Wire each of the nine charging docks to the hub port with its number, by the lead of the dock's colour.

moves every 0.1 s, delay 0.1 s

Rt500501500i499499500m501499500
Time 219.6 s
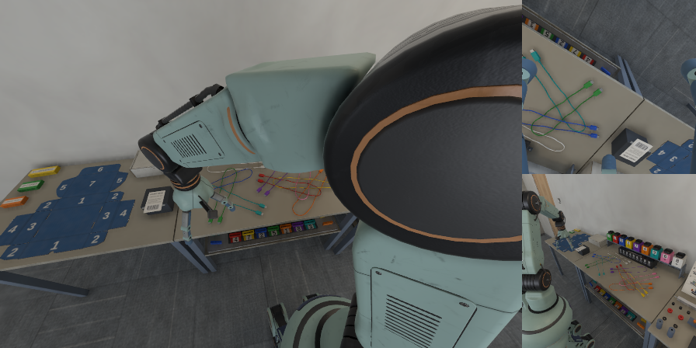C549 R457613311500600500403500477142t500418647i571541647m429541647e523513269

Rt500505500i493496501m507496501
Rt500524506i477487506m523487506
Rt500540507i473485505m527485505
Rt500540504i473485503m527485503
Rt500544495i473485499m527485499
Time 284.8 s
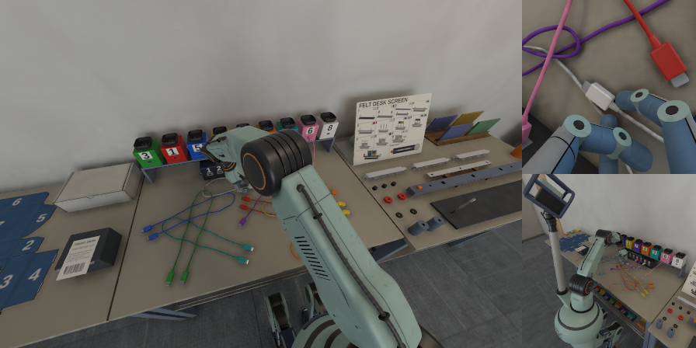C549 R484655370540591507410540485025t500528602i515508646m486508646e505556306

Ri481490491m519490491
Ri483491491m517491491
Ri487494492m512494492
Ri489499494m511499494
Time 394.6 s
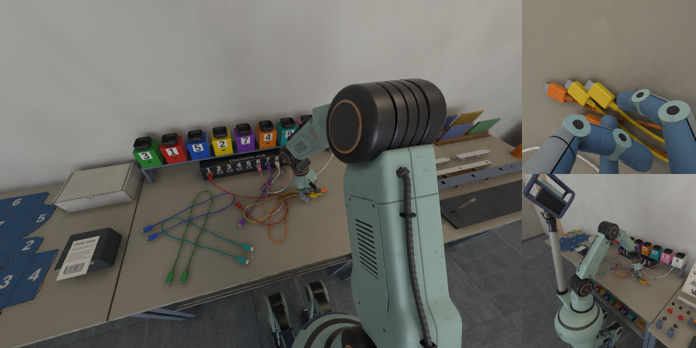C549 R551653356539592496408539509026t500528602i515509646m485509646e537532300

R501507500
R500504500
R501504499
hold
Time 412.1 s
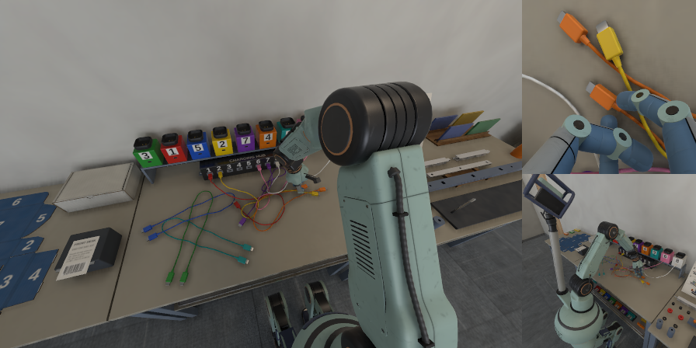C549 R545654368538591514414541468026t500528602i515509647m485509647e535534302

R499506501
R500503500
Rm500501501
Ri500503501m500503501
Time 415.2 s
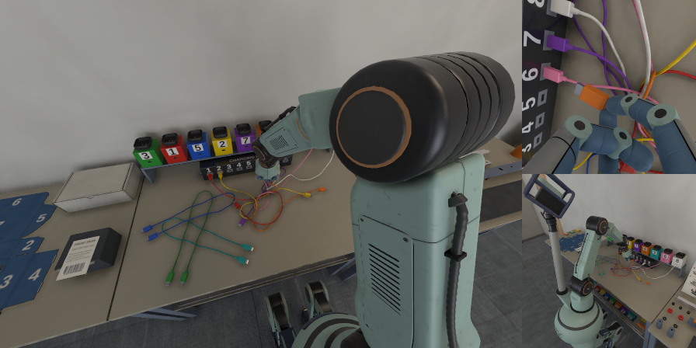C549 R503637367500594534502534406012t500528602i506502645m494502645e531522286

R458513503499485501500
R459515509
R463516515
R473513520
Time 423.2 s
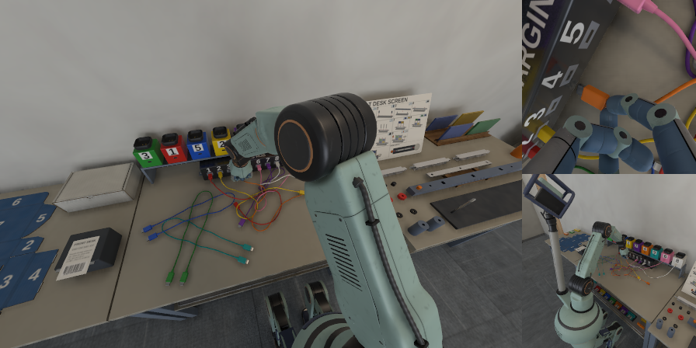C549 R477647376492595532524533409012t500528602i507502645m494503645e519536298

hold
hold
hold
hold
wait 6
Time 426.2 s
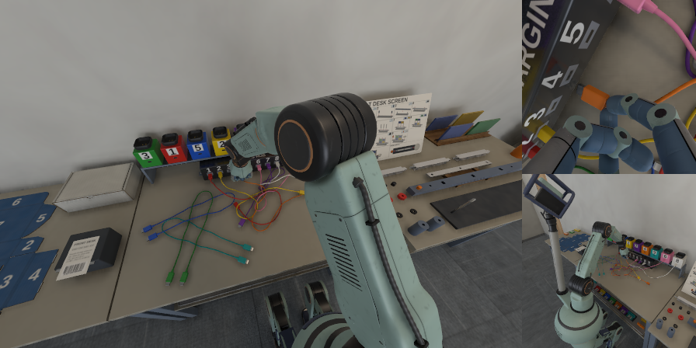C549 R477647376492595532524533409012t500528602i507502645m494503645e519536298

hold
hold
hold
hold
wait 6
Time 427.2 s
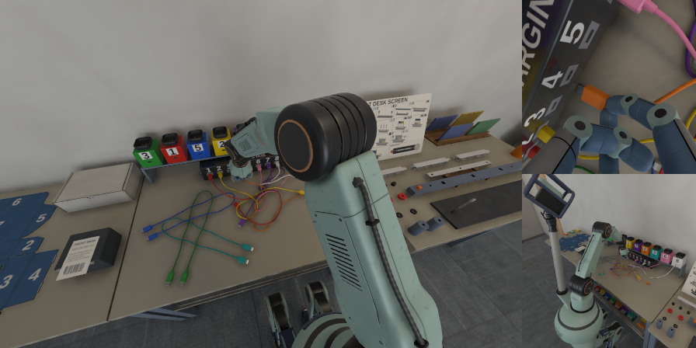C549 R477647376492595532524533409012t500528602i507502645m494503645e519536298

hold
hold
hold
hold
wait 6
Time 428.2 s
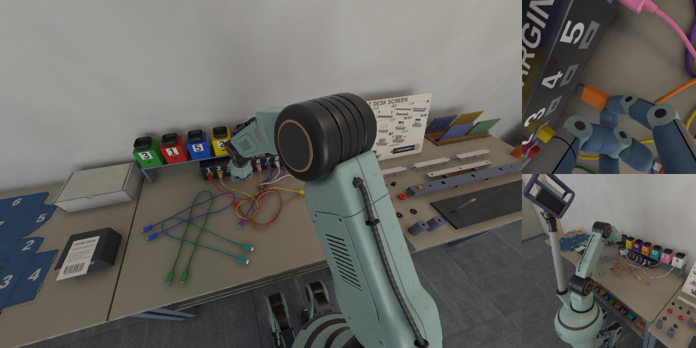C549 R477647376492595532524533409012t500528602i507502645m494503645e519536298

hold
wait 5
R500500502500506504500
R500499503500511508500
R501499503500513509500
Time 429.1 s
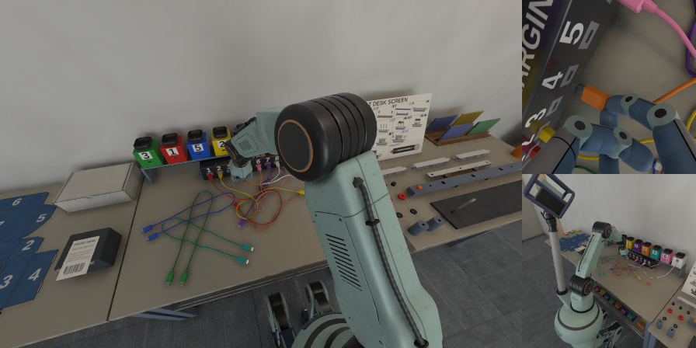C549 R477647377491594532520533408012t500528602i507502645m494503645e519536298

R501499503500512508500
R500499502500508505500
hold
hold
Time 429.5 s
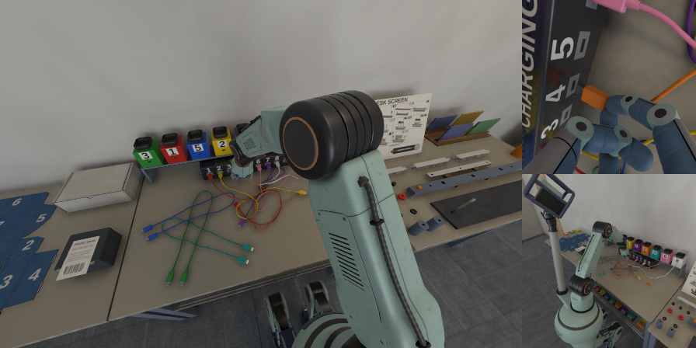C549 R477646378486593534501535406012t500528602i507502645m494503645e521535298

hold
hold
hold
hold
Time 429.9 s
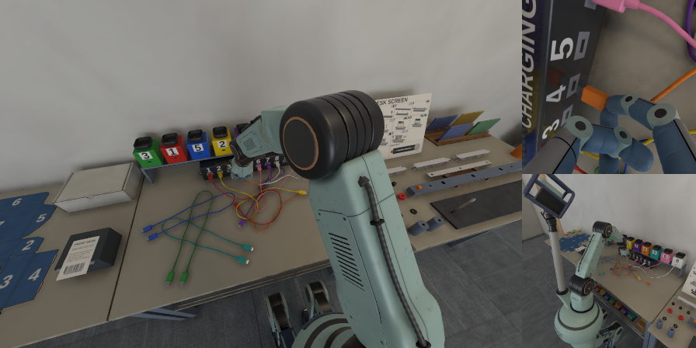C549 R477646378486593534501534406012t500528602i507502645m494503645e521535298

hold
hold
hold
hold
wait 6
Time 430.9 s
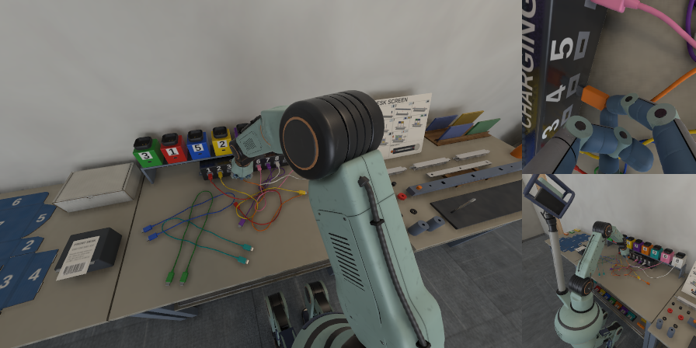C549 R477646378486593534501534406012t500528602i507502645m494503645e521535298

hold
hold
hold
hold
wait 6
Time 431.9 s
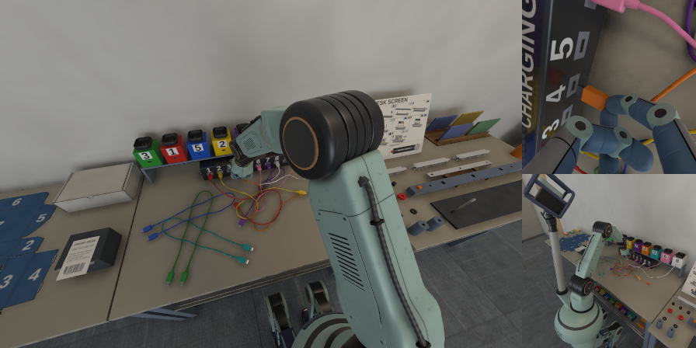C549 R477646378486593534501534406012t500528602i507502645m494503645e521535298

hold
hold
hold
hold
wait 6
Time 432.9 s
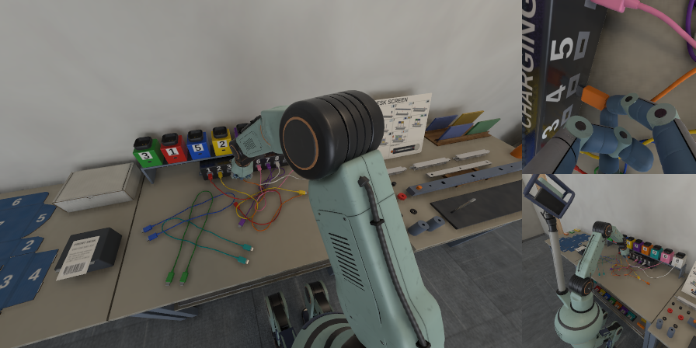C549 R477646378486593534501534406012t500528602i507502645m494503645e521535298

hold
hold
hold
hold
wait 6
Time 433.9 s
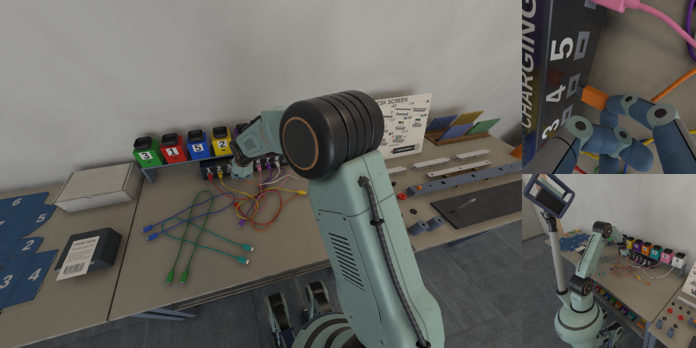C549 R477646378486593534501534406012t500528602i507502645m494503645e521535298

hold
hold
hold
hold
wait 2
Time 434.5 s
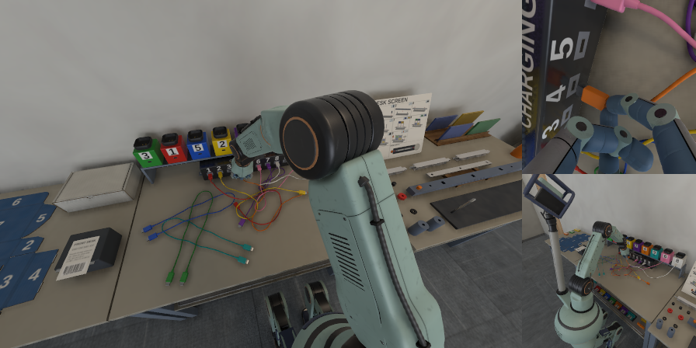C549 R477646378486593534501534406012t500528602i507502645m494503645e521535298

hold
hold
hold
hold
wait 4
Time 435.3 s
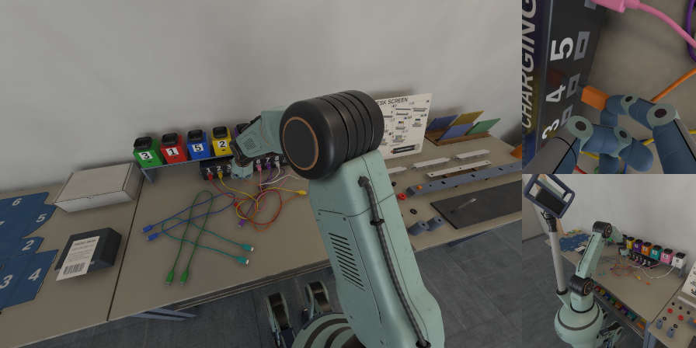C549 R477646378486593534501534406012t500528602i507502645m494503645e521535298

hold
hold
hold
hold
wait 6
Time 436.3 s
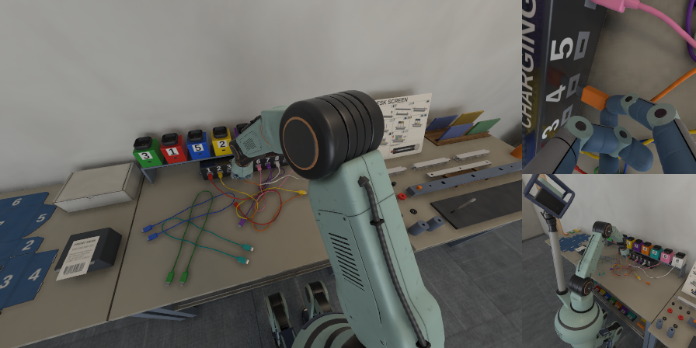C549 R477646378486593534501534406012t500528602i507502645m494503645e521535298

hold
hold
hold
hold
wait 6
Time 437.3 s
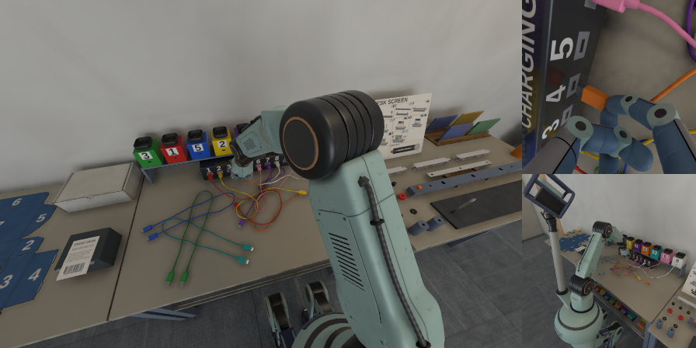C549 R477646378486593534501534406012t500528602i507502645m494503645e521535298

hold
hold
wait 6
R500500501501501500500
R500500503502502499500
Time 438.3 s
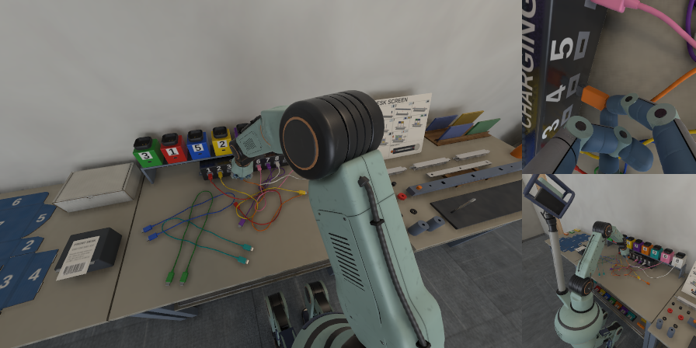C549 R477646378486593534501534406012t500528602i507502645m494503645e521535298

R499500503
R499500503
R499500504
R499500505
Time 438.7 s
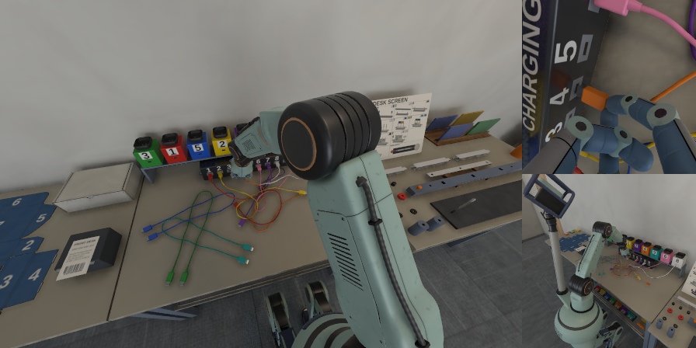C549 R477646379488593536500536407012t500528602i507502645m494503645e520535298

R499500505
R499499505
R498499506
R498500507
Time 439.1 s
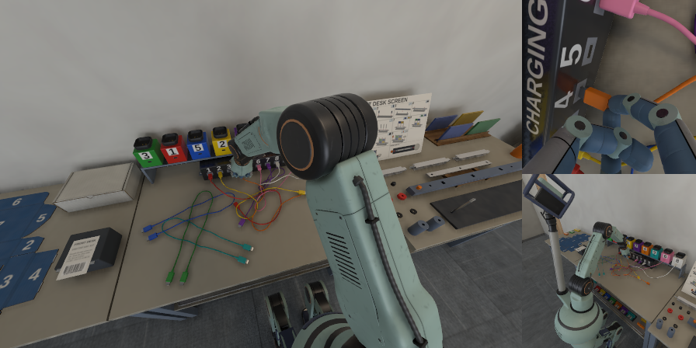C549 R477646381488593535500536407014t500528602i508504646m496506645e520536299

hold
hold
hold
R497499504
R496499504m507491494
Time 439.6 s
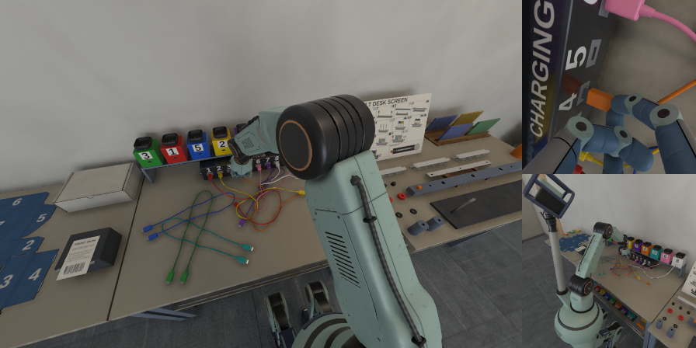C549 R476646382488593535500536407016t500528602i509506646m496509645e520537300

R496499505
R496499507
R495500509
R495500510
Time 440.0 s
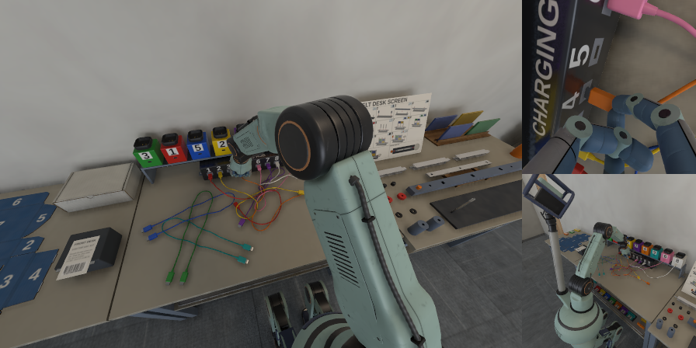C549 R476646382488593535500535406018t500528602i509507647m497511645e519538300

R496499510
R496498511
hold
hold
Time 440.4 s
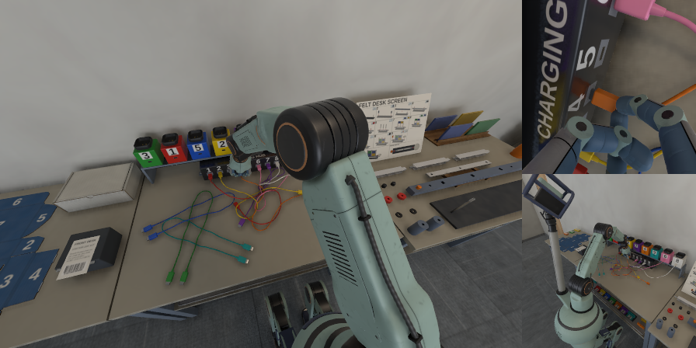C548 R475646384488593534500535406023t500528602i510512647m497515645e519539301

hold
R497499508
R497497509
R496497510
R496498510
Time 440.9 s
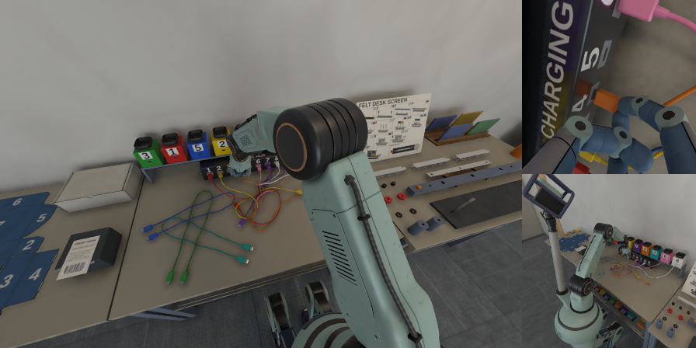C548 R475645384488593534500535406024t500528602i510513648m497515645e519539301

R497500508
hold
hold
hold
R498500501
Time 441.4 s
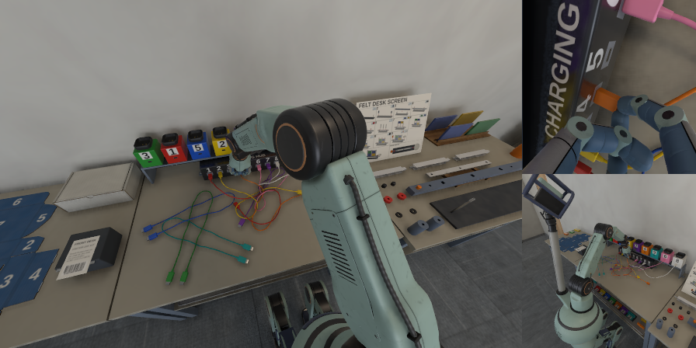C548 R475645385488593534500534406024t500528602i510512648m497515645e519539302

R500501494
R500501495
hold
Ri488498494m508493495
